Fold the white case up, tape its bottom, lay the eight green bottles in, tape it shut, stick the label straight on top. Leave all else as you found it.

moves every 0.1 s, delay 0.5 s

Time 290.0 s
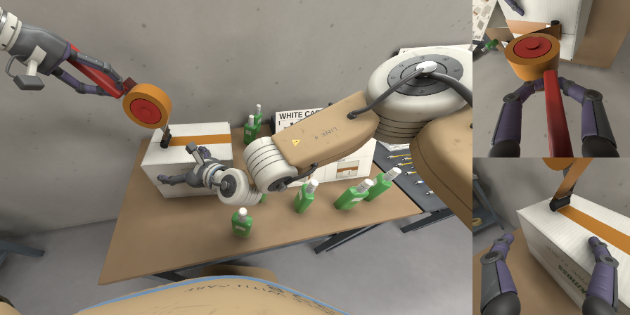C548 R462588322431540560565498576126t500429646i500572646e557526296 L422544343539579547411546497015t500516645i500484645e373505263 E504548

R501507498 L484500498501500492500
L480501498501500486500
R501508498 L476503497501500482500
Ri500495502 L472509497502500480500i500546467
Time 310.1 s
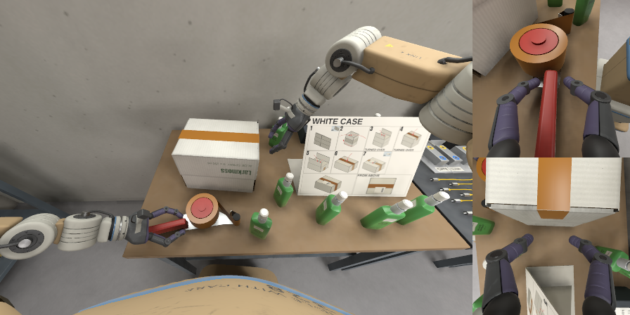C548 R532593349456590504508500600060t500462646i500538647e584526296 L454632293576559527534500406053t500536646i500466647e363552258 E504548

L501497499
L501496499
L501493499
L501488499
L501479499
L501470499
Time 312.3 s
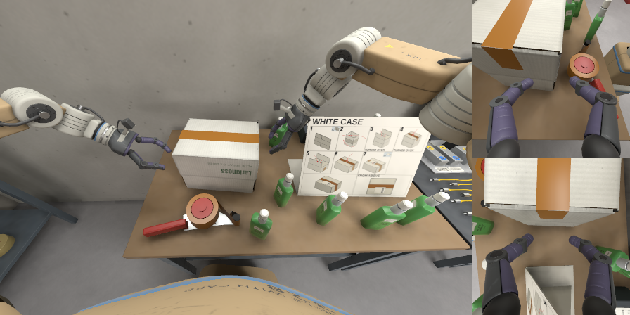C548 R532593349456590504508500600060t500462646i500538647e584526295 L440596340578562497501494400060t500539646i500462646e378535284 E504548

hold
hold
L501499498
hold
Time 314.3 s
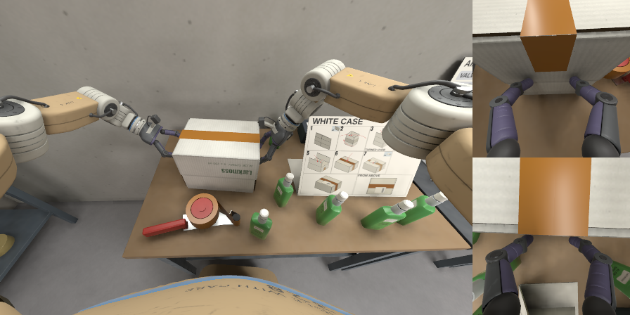C548 R524608350456590503508500600060t500461646i500538646e576535297 L448608356578562494492500400060t500539646i500462646e401542300 E504548

R495473491501499514500 L506473491500501496500i500500501
R495475491501499513500t500499500 L506476491499501496500
R495476491504499513500 L507476491502501495500
R495474490510499511500i500501501e526508488 L507473489509501495500
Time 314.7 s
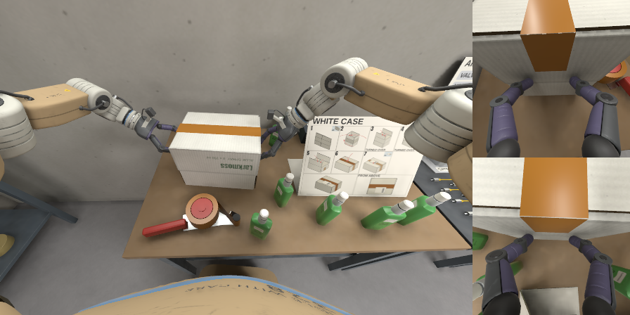C548 R524598349439579505508500600060t500462646i500538646e590537295 L448598355581558494493500400060t500539646i500462646e397537298 E504548

R494471487516498509500 L507471487515501495500t500499501
R493469486519498508500 L506470486518501496500
R493471487519497508500 L506471487518501496500
R493472489519496508500 L507470489518502495500e479499479
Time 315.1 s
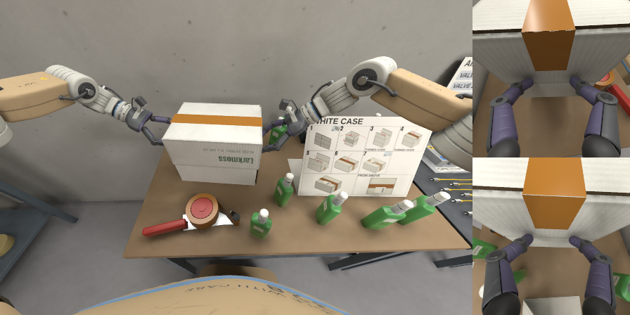C548 R524588346427567507508499600060t500462646i500538646e601540291 L447588352584554495493501400060t500539646i500462647e392533295 E504548

R493472489519496508500 L506471488518502495500e482500478
R492472488519495507500t500499501 L505471486519501495500
R491474488519494506500 L505474486518501496500
R491481489519495504500 L505480487518501496500
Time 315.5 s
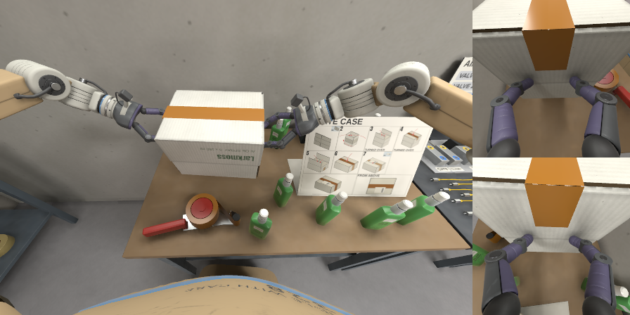C548 R524577343420556521508475597060t500461646i500538646e614544284 L447577349587550506493524403060t500539646i500462647e378534284 E504548

R491487491518496502500 L505487488518501496500i500499500
R491490491519496501500 L505489489519501497500t500498500
R491490491519497501500 L505489489518502497500
R491490491518497501500 L505490488518502497500
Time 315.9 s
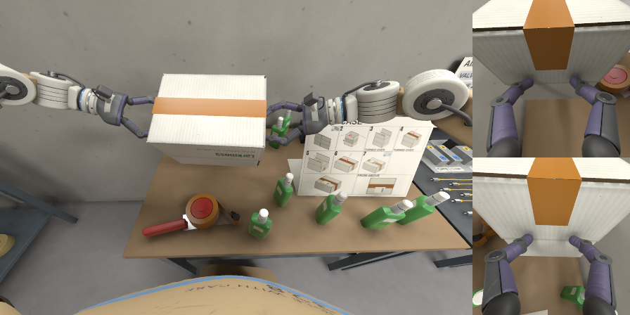C548 R523566339415542530506451587060t500461646i500538646e620546278 L446566345589542518494549413060t500539646i500462647e369534273 E504548

R491490491518496501500i500502502 L505490488519501497500
R491490491519496501500 L505490489519501497500t500498500i500499501
R491492491519495501500 L505492490518503497500
R491495494518494502500 L505495492519504496500
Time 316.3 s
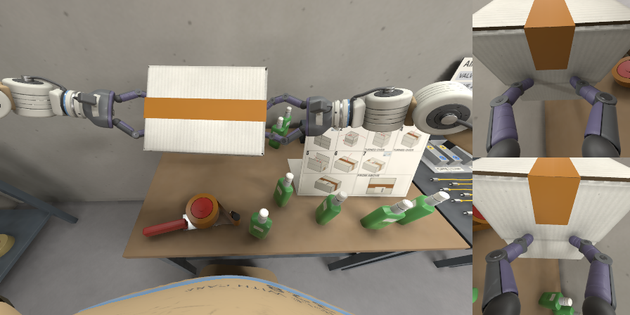C548 R522562337413533537504430572060t500462646i500538646e624549274 L445562341590534527496569428060t500539646i500463646e365536264 E504548

R492499496518493502500e497510500 L505498494519505496500t500497500
R492500497518492502500 L505499495518506497500i500498502
R492500497518492501500 L505499495518506497500
R492500497519492501500i500503501 L505500495519507498500
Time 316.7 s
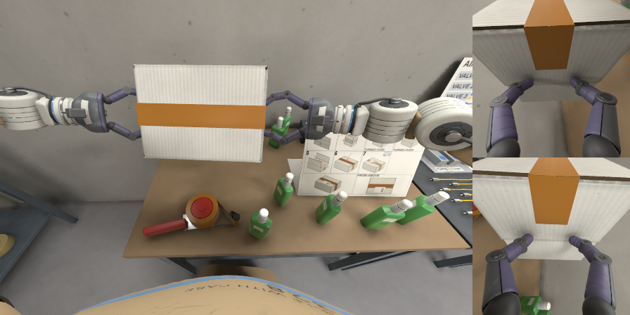C548 R521558335411522541502414551060t500462646i500538647e626553271 L443558338591523534498586449060t500539646i500462646e362538257 E504548

R492500497519491500500 L506500495519507498500
R492500498518491500500 L506499495518506499500
R492499498518491499500 L506499495518507500500
R492499497518491499500 L505499496518508500500i500500501
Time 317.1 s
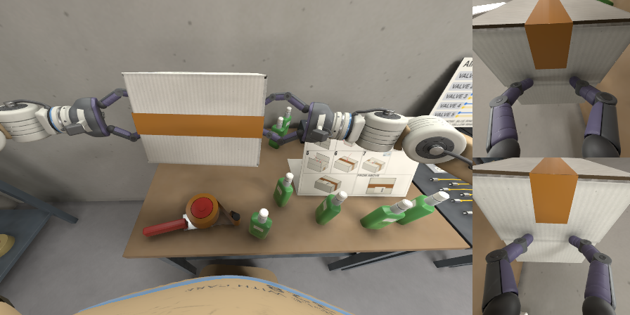C548 R520558335407509537502404527060t500461646i500537647e626557270 L442558337594510532499596473060t500538646i500462646e361541255 E504548

R492499498519490499500 L505499496518509500500
R492499499519489498500 L505498497519509502500t500499499
R492498498518489497500i500504502 L505497497518509502500
R492497498518490497500 L505498496518509503500
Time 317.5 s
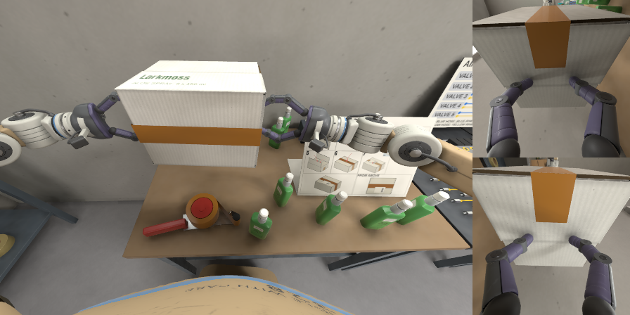C548 R519558335404500527501400502060t500461646i500537646e624560271 L441558336597501526500600499060t500538646i500461647e362543258 E504548

R492497498519490496500 L505498496519508504500
R492497498519490495500t500501499i500505501 L505498496518508505500t500500501
R492498498517491495500 L505498497517507505500t500501501i500499502
R493500499513493496500 L505500499513506505500
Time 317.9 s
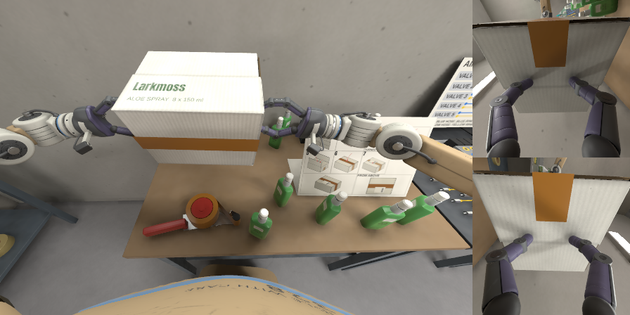C548 R517559335401496513501403476060t500461646i500537646e620559275 L440558335599496514500597524059t500537645i500462646e364544262 E504548

R494501499511494496500 L506501499511505505500
R494502499510494495500t500499501 L506502500510504505500t500501500
R494502499509494495500 L506502500509504505500
R494501500509494495500 L506502500509504505500i500497502
